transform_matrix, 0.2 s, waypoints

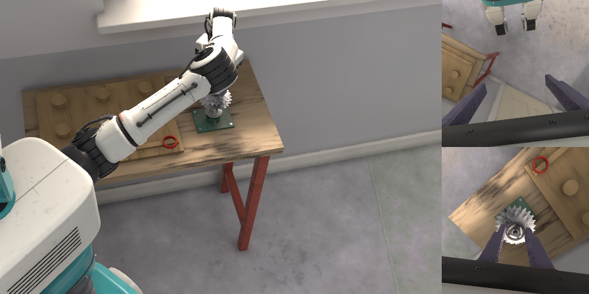R 97 -749 152, 0 0 -100, 100 10 0, 42. L 371 -37 394, 0 0 -100, 0 100 0, 128. Camera -546 210 1403, 32 -51 -80, -79 -61 7
right matrix: -0.097 0.995 0.001 0.097 0.995 0.097 -0.004 -0.749 -0.004 0.001 -1.000 0.152; gripper: 0.042
left matrix: -1.000 -0.001 0.001 0.371 -0.001 1.000 0.000 -0.037 -0.001 0.000 -1.000 0.394; gripper: 0.128

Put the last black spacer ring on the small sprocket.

right matrix: -0.097 0.995 0.001 0.097 0.995 0.097 -0.005 -0.749 -0.005 0.001 -1.000 0.145; gripper: 0.029
